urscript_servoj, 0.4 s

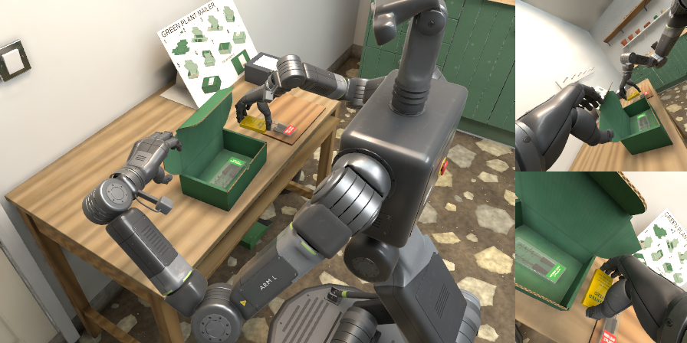R joints 43 36 -40 123 33 -98 46, 453 -155 957, 0 0 -100, 100 9 0, 81, tips 15 0 125, 21 95 126, 4 96 125, -13 95 122, -28 92 108. L joints 31 39 6 101 112 -86 -47, 430 228 1097, 15 -65 -74, -17 73 -67, 56, tips 15 -11 124, 21 -82 125, 4 -82 125, -13 -83 122, -28 -85 109. Torso joints 318. Base. Camera -131 748 1767, 39 -61 -69, -84 -53 0
servoj([0.7510, 0.6220, -0.6972, 2.1382, 0.5685, -1.7047, 0.8025]) # right
rq_move(40) # right
set_thumb([0.015, 0.000, 0.125]) # right
set_index([0.021, 0.095, 0.126]) # right
set_middle([0.004, 0.096, 0.125]) # right
set_ring([-0.013, 0.095, 0.122]) # right
set_little([-0.028, 0.092, 0.108]) # right
servoj([0.5327, 0.6769, 0.1101, 1.7559, 1.9561, -1.5001, -0.8135]) # left
rq_move(106) # left
set_thumb([0.015, -0.011, 0.124]) # left
set_index([0.021, -0.082, 0.125]) # left
set_middle([0.004, -0.082, 0.125]) # left
set_ring([-0.013, -0.083, 0.122]) # left
set_little([-0.028, -0.085, 0.109]) # left
set_torso([0.318])
set_base([0.000, 0.000, 0.0000])

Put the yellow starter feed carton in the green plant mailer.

servoj([0.8547, 0.3234, -0.8980, 2.0374, 0.3968, -1.8310, 0.9413]) # right
rq_move(80) # right
set_thumb([0.015, 0.007, 0.126]) # right
set_index([0.021, 0.091, 0.127]) # right
set_middle([0.004, 0.093, 0.125]) # right
set_ring([-0.013, 0.093, 0.122]) # right
servoj([0.5329, 0.6768, 0.1109, 1.7558, 1.9571, -1.5001, -0.8132]) # left
set_index([0.021, -0.082, 0.126]) # left
set_middle([0.004, -0.083, 0.125]) # left
